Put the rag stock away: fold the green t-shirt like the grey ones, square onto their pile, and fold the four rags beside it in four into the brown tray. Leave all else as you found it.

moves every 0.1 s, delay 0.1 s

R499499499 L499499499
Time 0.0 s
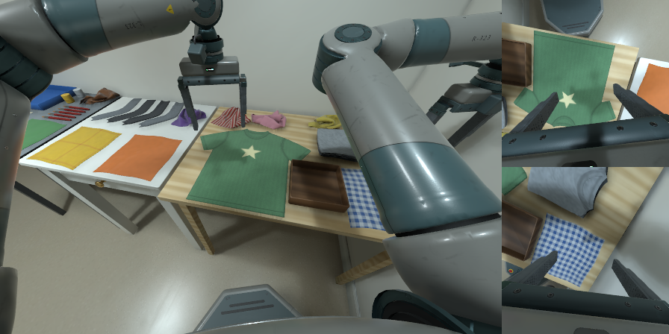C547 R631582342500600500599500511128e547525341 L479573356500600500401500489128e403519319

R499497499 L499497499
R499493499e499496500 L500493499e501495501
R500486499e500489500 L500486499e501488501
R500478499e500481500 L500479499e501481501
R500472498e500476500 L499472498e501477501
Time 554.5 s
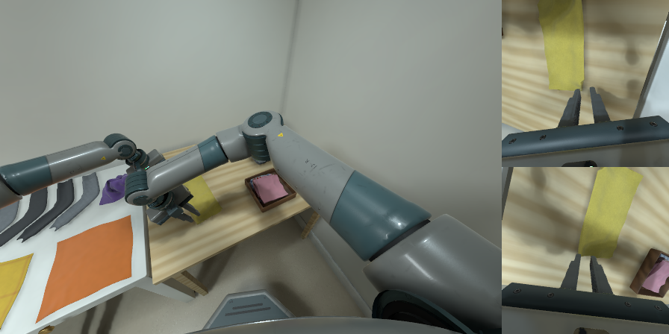C547 R448652325520596518572473564022e513563334 L412652365521596518428527436022e353571282

R510488510493488508500 L502489495493488504500
R512491514494487508500 L503491494493486503500
R514493518494485507500 L504492493493485502500
R516494521494483507500 L506493492493484501500
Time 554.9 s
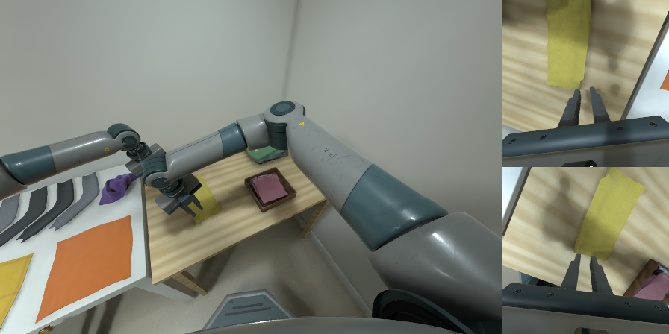C547 R451647328508599511564486575022e526560339 L412647364513598512436518425022e355568286

R517494523495481507500 L507493492493482501500
R518495526496480506500 L507495491493480500500
R519495528497479506500 L508495491493479500500
R520497530498478505500 L508496490493479500500
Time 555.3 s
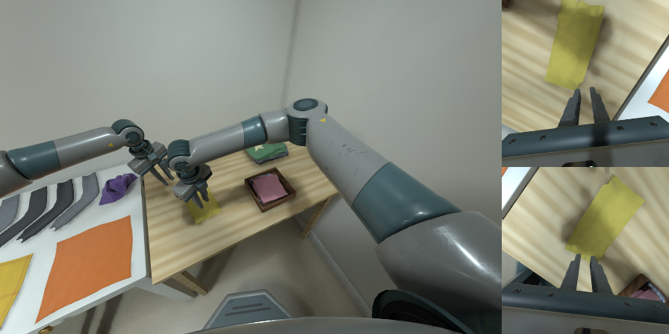C547 R456645336498600506547496588022e540560343 L413645361510599506453510412022e357567289

R520497529498479505500 L509497491494480500500e505498507
R518498526499481504500 L509498491495482499500e505498507
R515498522500484503500 L508498493496484499500
R511499516500488502500 L506498494497488499500
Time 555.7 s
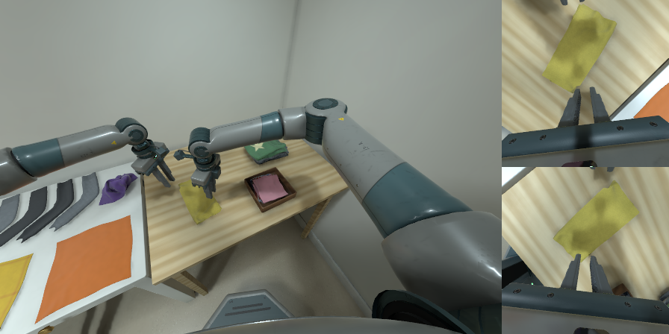C547 R462644346492600502524500597022e552561345 L416644358509600501476503403022e358566290

R508499511500491502500 L504499496497491500500
R505499506500495501500 L503499497
hold
hold
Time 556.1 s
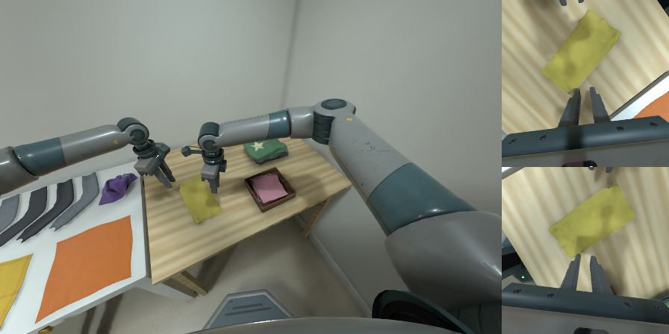C547 R465644351489599501512501599022e556561345 L417644357510599499488500401022e358566291

hold
hold
R500500500500498500520 L502499498501498499518
R499501502500496501500 L504499497501496499500
R497502505500492501500 L506499494501492498500
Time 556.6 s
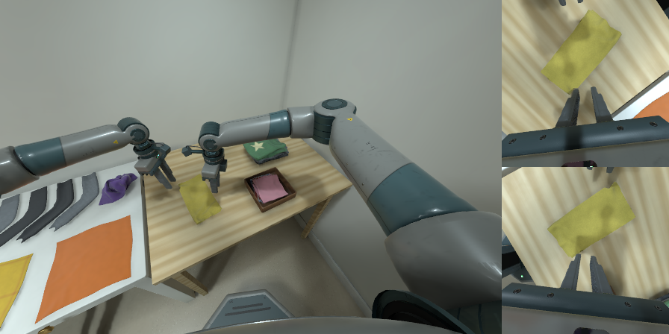C547 R465644351489599501511500599027e556561345 L418644357510599499489500401040e358566291

R496503507500489501500 L508500492501489497500
R494504510500486501500e493504499 L511501489501485496500
R492505511500483502500e491504499 L514502487501483496500
R491506513501481502500 L516503487501481495500
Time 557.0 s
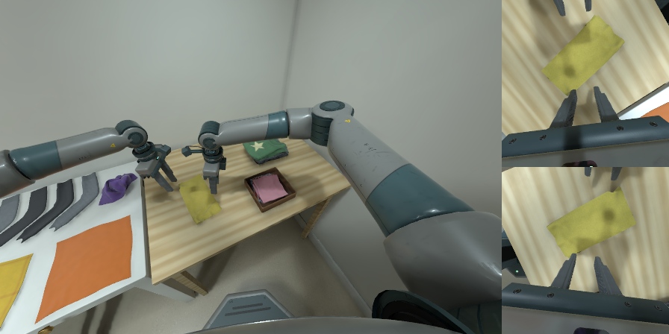C547 R464646354488599499500501600042e555563345 L420645355513599501500501400040e357567289

R490507513501479502500 L516505487501480495500
R490507512501480502500 L516507489501480494500
R490506510500481502500 L516509489500481494500
R490506508500483502500 L515510492501483495500
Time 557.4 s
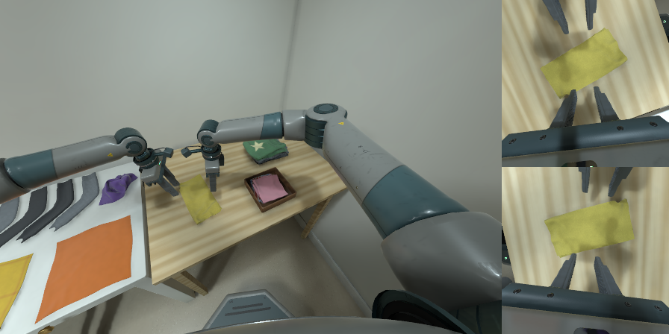C547 R460648358487599496476500597042e551565344 L425647351518598506523502403040e355569285

R491506506500485502500 L514511493501484496500
R492505505500486502500 L513514495501486497500
R493505503500488502500 L512517497501488497500
R493504501500489502500 L511523498501490497500
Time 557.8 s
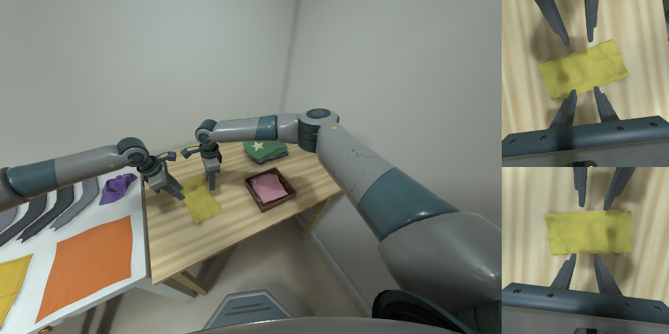C547 R457651361486599493458500591042e547568344 L429651348521597511542501409040e354573283

R494504500500491502500 L509525499501491498500
R495503499500493501500 L507525499501493498500
R496502499500495501500 L506522500501495499500
R497501498 L505517500501497499500
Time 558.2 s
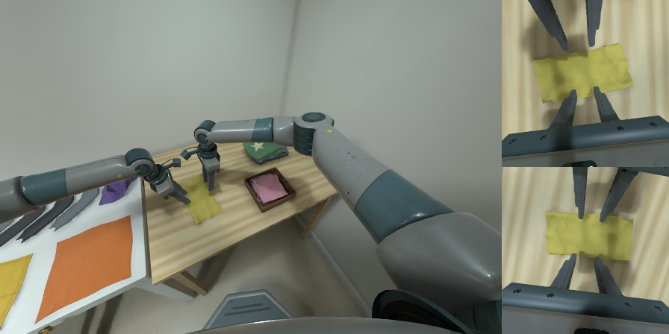C547 R454652361485598491448500585042e545570343 L432659348523596514552500415040e355578283

R498500499500498500500 L504512500
hold
hold
hold
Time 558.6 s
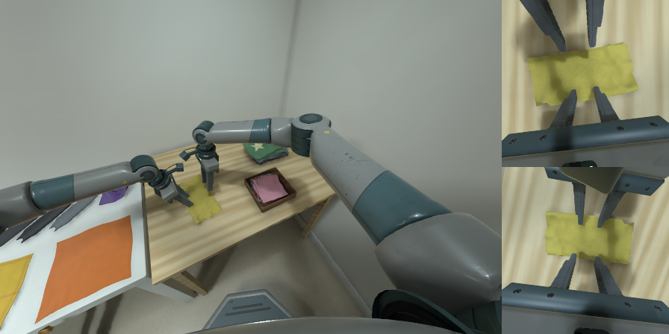C547 R453653361485598490445500584042e543570343 L433664348523596515554500416040e356581283

L501499499
hold
hold
L501500499500499500500
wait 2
L501500500
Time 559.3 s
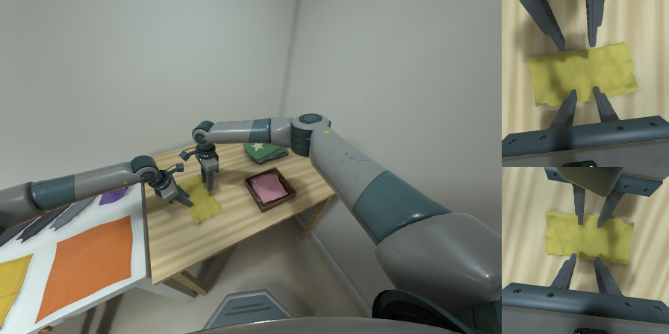C547 R453653361486598490445500584042e543570343 L433665348523596515555500416040e356581283

L502501500
hold
hold
L501500499
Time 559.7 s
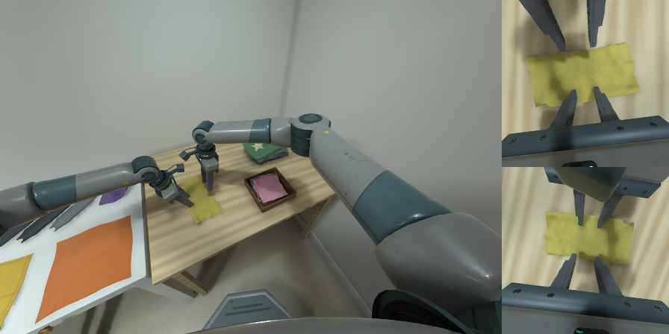C547 R453653361485598490445500584042e543570343 L434665349523596515555500416040e356582283

hold
L501501499
hold
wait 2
L501500499500500500494
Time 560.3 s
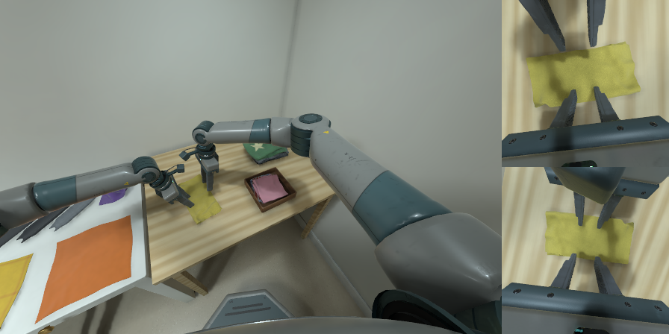C547 R453653361485598490445500584042e543570343 L434666349523596515555500416040e356582283

hold
L501501499500500500494
L501501499500500501494
hold
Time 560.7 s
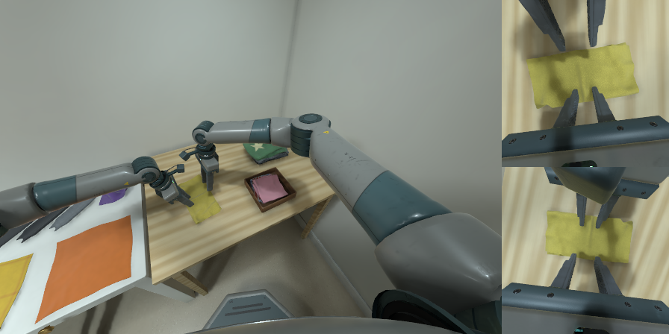C547 R453653361485598490445500584042e543570343 L434666349524596515555500416028e356582283

L501501499500500500494
hold
L501501500500500500494
hold
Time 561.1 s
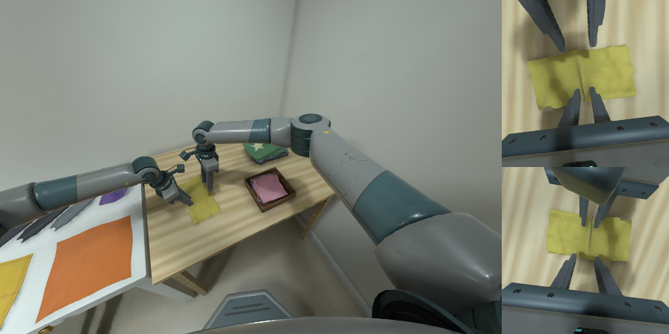C547 R453653362485598490445500584042e543570343 L434666349523596515555500416017e356582283

L501501499500500500494
hold
L501502499500500500497
hold
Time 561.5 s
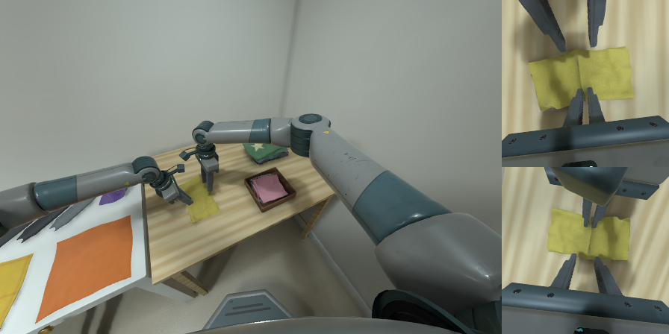C547 R453653362485598490445500584042e543570343 L434666349524596515555500416006e356582283

L501501499500500501497
hold
hold
hold
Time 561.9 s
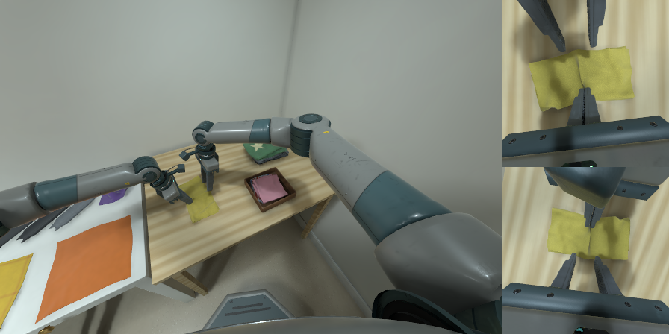C547 R453653362485598490445500584042e543570343 L434666349523596515555500416002e356582283

L501502499500500500497
hold
L501501499
L501501499500500500504
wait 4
L501502499
hold
L501501499
hold
hold
L501498499
L501497499501500499500
L501493499
L501489499501500498500
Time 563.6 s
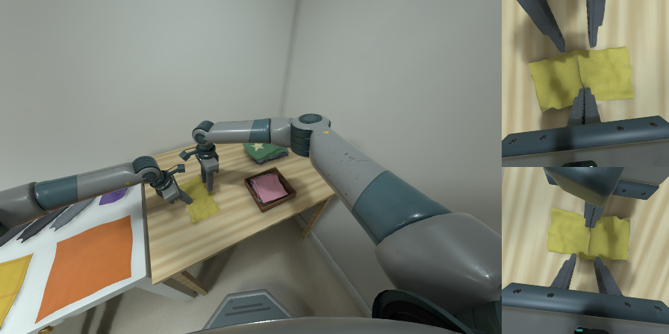C547 R453653361486598490445500584042e543570343 L434665349523596516555500416002e356582283

L501484499501500497500
L501481499502500497500
L502481499502500497500
L502483499502500497500
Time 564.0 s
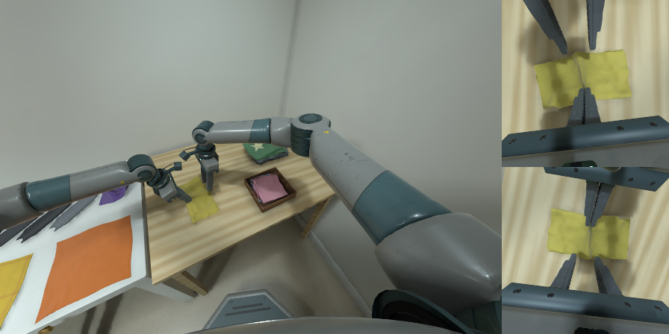C547 R453653361485598490445500584042e543570343 L434661349526595517555500416002e355581281

L501487499
L501491499
hold
hold
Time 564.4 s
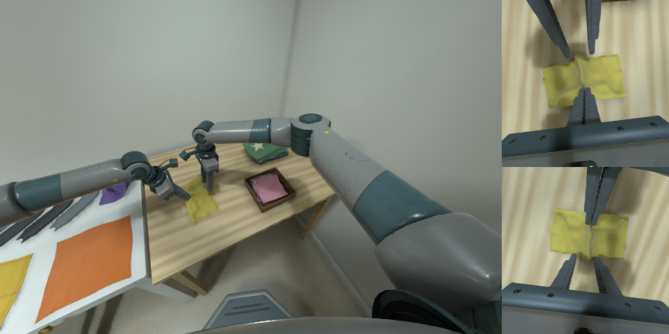C547 R453653361485598490445500584042e543570343 L434657349528594519555500416002e353579279

hold
R501500498500500500503
R501502498
R500504498 L501498500
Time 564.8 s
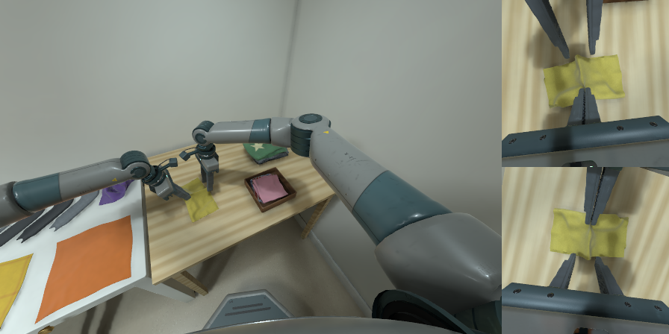C547 R453653361486598490445500584045e543570343 L434656349529594519555500416002e353579279

R500506499
R499509499501500500500 L502499500
R499511499501499500500
R498513499
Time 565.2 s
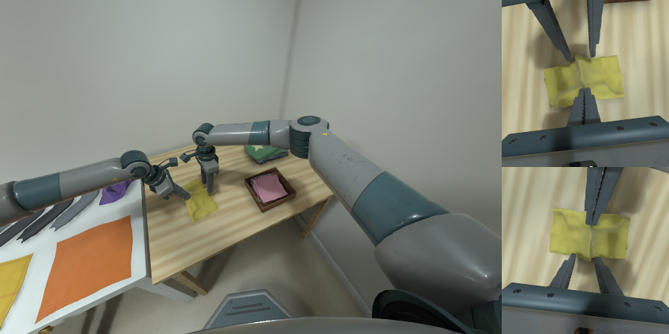C547 R453656361486599490445500584045e543572342 L434656349529594519555500416002e353579280

R498514499 L502499499
R498514499
R498514499501500500500 L502498500
R499511499
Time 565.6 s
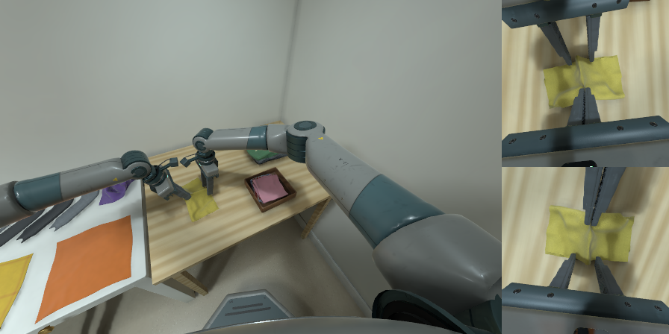C547 R452661361486599491444500583045e541575341 L434656349529594519555500416002e353579280

R499509499501499499500 L502499500
R500506499
R500504499
hold
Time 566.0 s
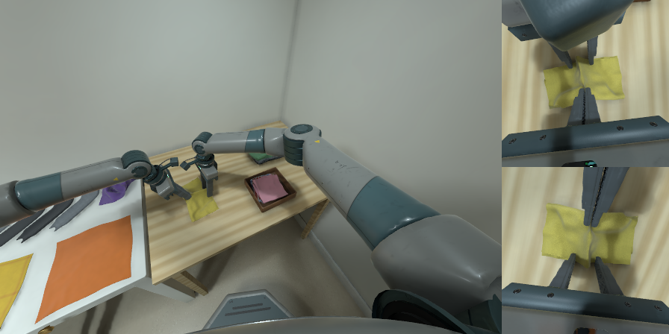C547 R451664361487599491444500583045e539577341 L435656349529594519555500416002e354579280

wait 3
R501500499
hold
R501500499
R501500499
